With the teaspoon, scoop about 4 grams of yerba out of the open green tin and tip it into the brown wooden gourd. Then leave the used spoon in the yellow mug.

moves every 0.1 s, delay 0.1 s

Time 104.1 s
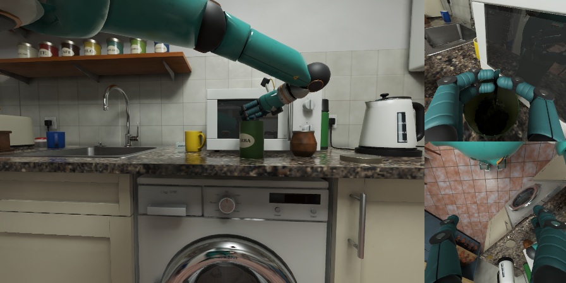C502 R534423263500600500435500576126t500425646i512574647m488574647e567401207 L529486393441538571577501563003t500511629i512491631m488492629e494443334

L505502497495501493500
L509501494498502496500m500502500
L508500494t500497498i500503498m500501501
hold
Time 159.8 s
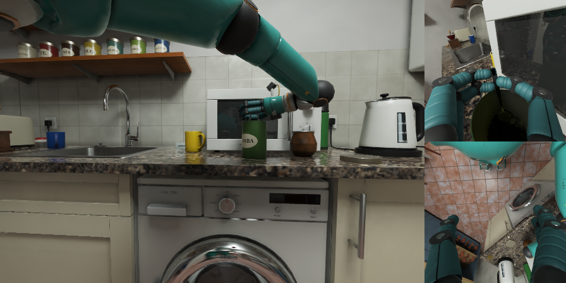C502 R534423263500600500435500576126t500425646i512574647m488574647e567401207 L525484392421519558561522576003t500510629i512486631m488493630e508449326

hold
hold
hold
hold
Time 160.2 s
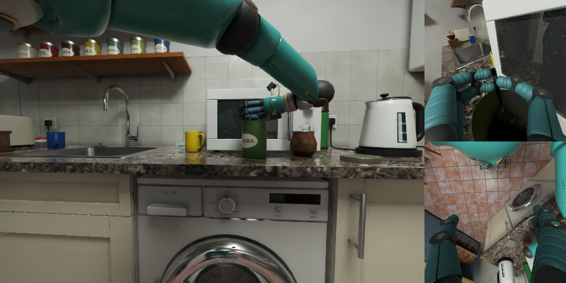C502 R534423263500600500435500576126t500425646i512574647m488574647e567401207 L525484392421519558561522576003t500510629i512486631m488493630e508449326

hold
hold
hold
hold
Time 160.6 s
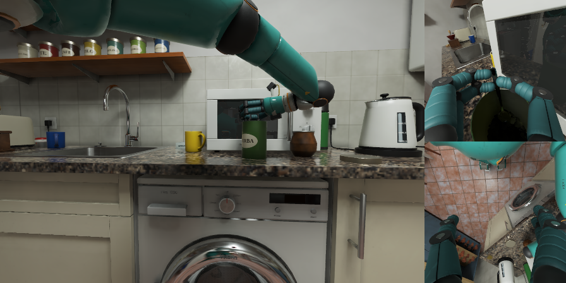C502 R534423263500600500435500576126t500425646i512574647m488574647e567401207 L525484392421519558561522576003t500510629i512486631m488493630e508449326

hold
hold
hold
hold
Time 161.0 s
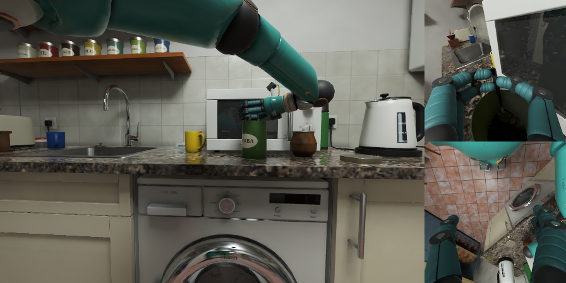C502 R534423263500600500435500576126t500425646i512574647m488574647e567401207 L525484392421519558561522576003t500510629i512486631m488493630e508449326

hold
L503503497499500498500
L506505495497499495500
L506504495495499493500
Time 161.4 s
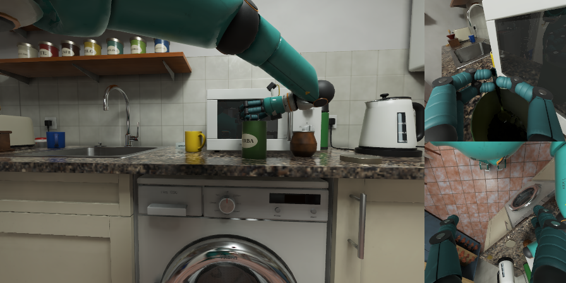C502 R534423263500600500435500576126t500425646i512574647m488574647e567401207 L526485392421520558561522576003t500510629i512486631m488493631e508449326

L504503497494499492500
L502502498494498492500
L503501497494498492500
L505502496495499492500
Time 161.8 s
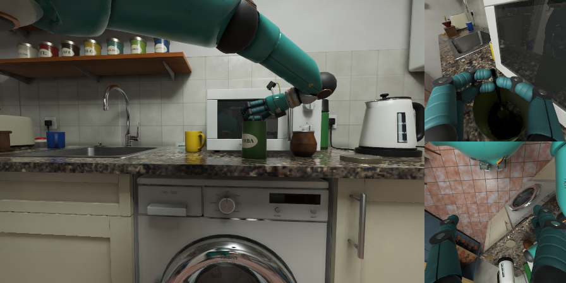C502 R534423263500600500435500576126t500425646i512574647m488574647e567401207 L528487390423534554562521575003t500510629i512486631m488493631e508448326

L505502496495500491500
L503501498494500490500
L499499501493500489500
L495498504492500488500
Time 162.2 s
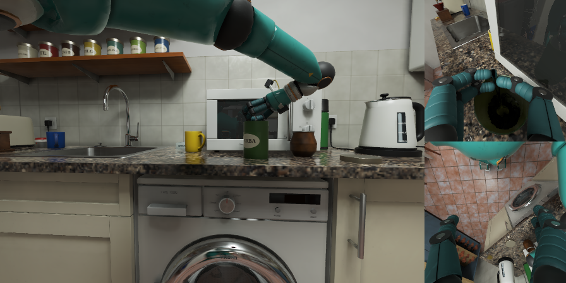C502 R534423263500600500435500576126t500425646i512574647m488574647e567401207 L530488389427546551564519574003t500510629i512486631m488493631e506445327

L492497506491501487500
L490496507491501487500
L489496507491500486500e475487509
L490496507491499486500e477489507
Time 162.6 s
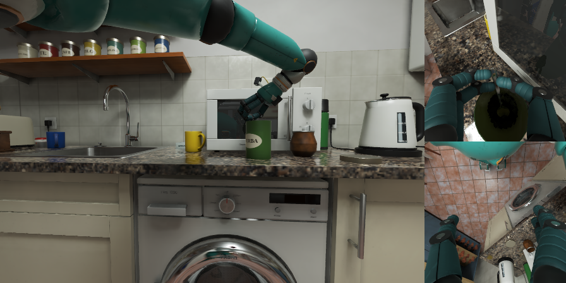C502 R534423263500600500435500576126t500425646i512574647m488574647e567401207 L527487391439567543568516571003t500510629i512486631m488493631e496440332

L490496507491499486500
L489498506491499486500
L489500505491498487500
L490500505491497487500i500501499m500503499
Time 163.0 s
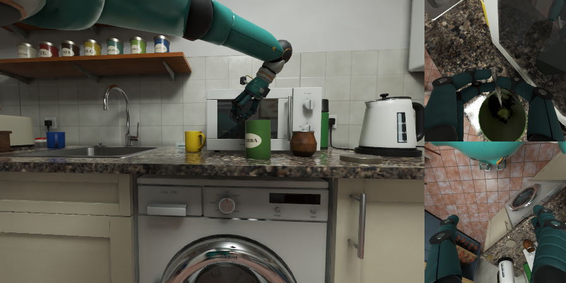C502 R534423263500600500435500576126t500425646i512574647m488574647e567401207 L523486393455583532570511571003t500510629i512486631m488493631e485436335

L490500504491497487500
L491501503492496487500
L491502502492496486500
L492502502493496486500
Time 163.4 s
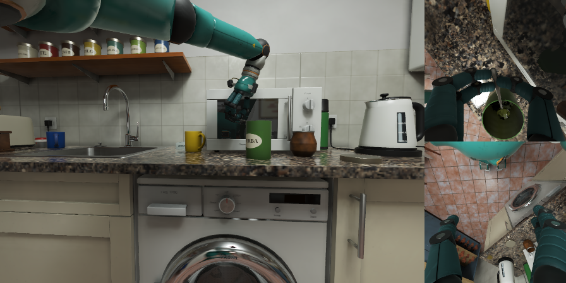C502 R534423263500600500435500576126t500425646i512574647m488574647e567401207 L519486394471594518568507573003t500510629i512487630m488493631e476437338

L492501502493496486500
L492501501493496486500
L493502500493496487500
L493502500493496487500
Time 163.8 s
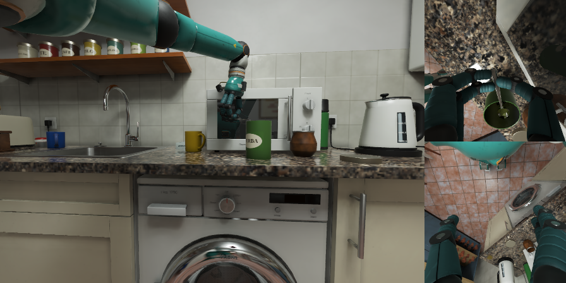C502 R534423263500600500435500576126t500425646i512574647m488574647e567401207 L516487395491599506564501577003t500510629i512487630m488493631e466438341

L493501500494496487500
L493500500494496486500
L494499500494497486500
L494499500495497487500
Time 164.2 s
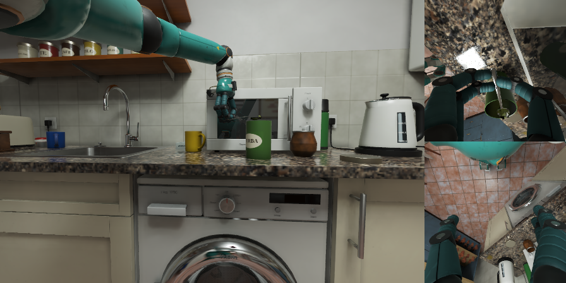C502 R534423263500600500435500576126t500425646i512574647m488574647e567401207 L513488395512599496559496581003t500510629i512487630m488493631e456441343

L495499499495497489500
L497499499497498493500
hold
hold
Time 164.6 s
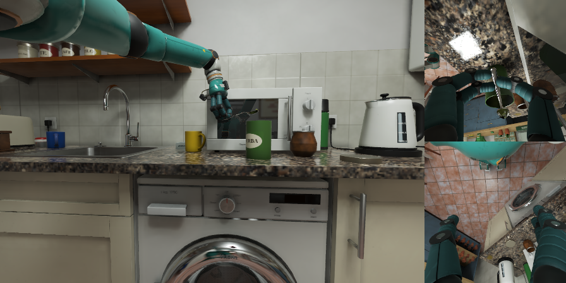C502 R534423263500600500435500576126t500425646i512574647m488574647e567401207 L512487394527596491555492583003t500510629i512487630m488493631e448443343

hold
hold
hold
L501494501502502505500
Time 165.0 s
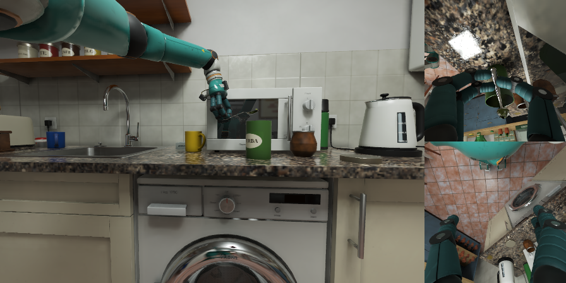C502 R534423263500600500435500576126t500425646i512574647m488574647e567401207 L512487394528596491554492584003t500510629i512487630m488493631e448443343

L501488501505504511500
L503482501507504517500
L504479501509504521500
L506480500510504523500
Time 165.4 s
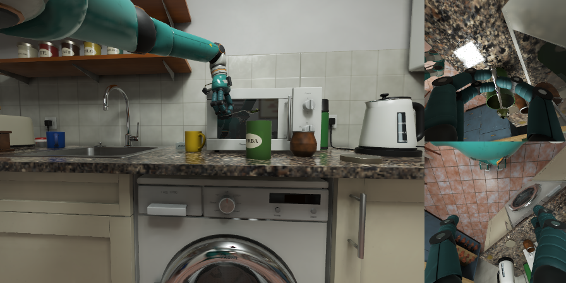C502 R534423263500600500435500576126t500425646i512574647m488574647e567401207 L512483395512599496559496581003t500510629i512487630m488493631e456440342

L508483499511504525500
L511486497512504525500e544488487
L514488496513504524500e542490485
L516492495513504524500
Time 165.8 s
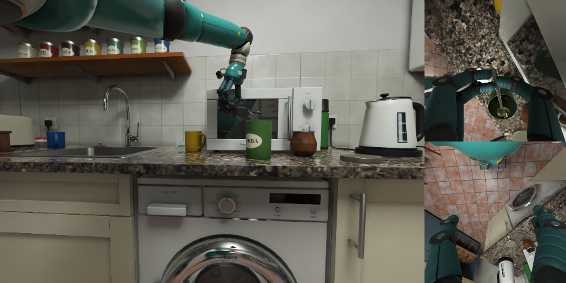C502 R534423263500600500435500576126t500425646i512574647m488574647e567401207 L514475395477596513564505577003t500510629i512487630m488493631e474434338

L518497494513504524500
L519501493513505523500
L519505492513505522500
L519512491512504520500
